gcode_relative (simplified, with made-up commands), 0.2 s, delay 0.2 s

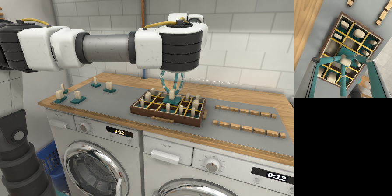R 471 -491 105, -2 0 -100, -100 1 2, 21, tips 0 -14 199, 16 10 199, -16 10 199. Base. Camera -274 -678 427, 83 36 -43, 39 -92 -2

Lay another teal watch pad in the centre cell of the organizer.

G91 G1 X0.2 Y0.6 Z-4.5 A0.0 B0.0 C0.0 S6.6
